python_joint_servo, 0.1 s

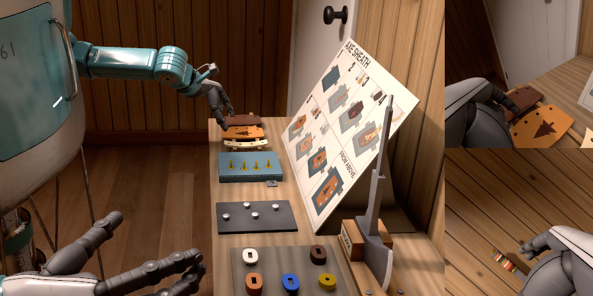R joints -22 41 -3 116 7 15 118, 416 -239 253, 45 89 9, 89 -45 5, 96, tips 15 -12 123, 21 106 124, 4 106 125. L joints -27 24 16 119 -12 -69 110, 314 498 65, 50 1 -87, 6 -100 2, 53, tips 15 -1 124, 15 -93 126, 7 -44 74. Torso joints 355. Base. Camera 584 -595 552, -22 86 -45, 97 25 -1
right.servo_j([-0.384, 0.719, -0.049, 2.029, 0.121, 0.266, 2.068])
right.gripper.move(0.096)
right.move_thumb(0.015, -0.012, 0.123)
right.move_index(0.021, 0.106, 0.124)
right.move_middle(0.004, 0.106, 0.125)
left.servo_j([-0.467, 0.421, 0.278, 2.082, -0.207, -1.202, 1.928])
left.gripper.move(0.053)
left.move_thumb(0.015, -0.001, 0.124)
left.move_index(0.015, -0.093, 0.126)
left.move_middle(0.007, -0.044, 0.074)
torso.move(0.355)
base.move(0.000, 0.000, 0.000)

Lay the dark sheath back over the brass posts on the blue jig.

right.servo_j([-0.383, 0.719, -0.050, 2.027, 0.120, 0.268, 2.068])
left.servo_j([-0.356, 0.473, 0.335, 1.963, -0.142, -1.349, 1.900])
